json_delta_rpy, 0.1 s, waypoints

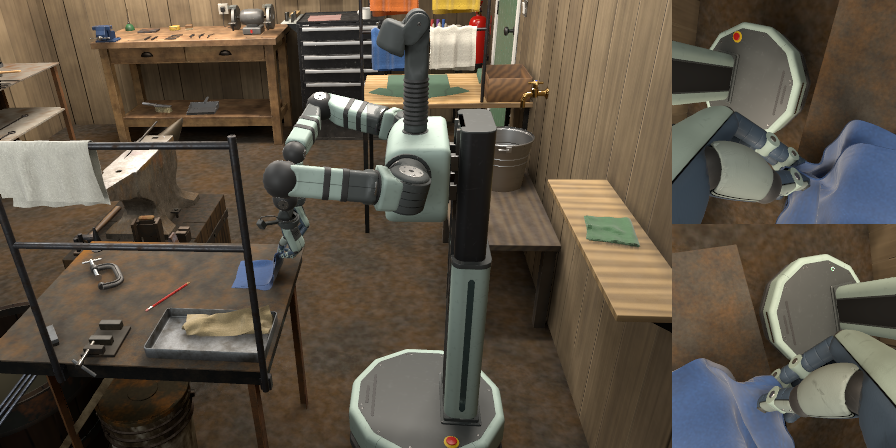R 443 -60 828, 54 36 -76, -73 -25 -64, 0, tips 13 33 106, 19 45 106, 4 44 107, -10 38 102. L 440 37 828, 55 -34 -76, 74 -23 64, 0, tips 12 -32 105, 19 -41 105, 7 -41 106, -11 -38 103. Base. Camera 61 1487 1724, 13 -87 -47, -99 -12 -4

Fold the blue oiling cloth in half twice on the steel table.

{"right": {"position": {"x": 1.0, "y": -0.1, "z": -0.6}, "rotation": {"roll": -0.1, "pitch": -0.3, "yaw": 0.3}, "thumb": {"thumb_x": 3.6, "thumb_y": 35.4, "thumb_z": -16.9}, "index": {"index_x": -2.5, "index_y": -21.0, "index_z": -10.2}, "middle": {"middle_x": -0.4, "middle_y": -11.2, "middle_z": -5.8}, "ring": {"ring_x": 0.0, "ring_y": 0.2, "ring_z": 0.4}}, "left": {"position": {"x": 0.0, "y": 0.1, "z": 0.2}, "thumb": {"thumb_x": 4.8, "thumb_y": -31.6, "thumb_z": -15.7}, "index": {"index_x": -2.7, "index_y": 17.1, "index_z": -8.6}, "middle": {"middle_x": -2.7, "middle_y": 9.7, "middle_z": -5.5}, "ring": {"ring_x": 0.0, "ring_y": -0.4, "ring_z": 0.0}}, "base": {"forward": 0.0, "left": -0.5, "turn_left": 0.0}}
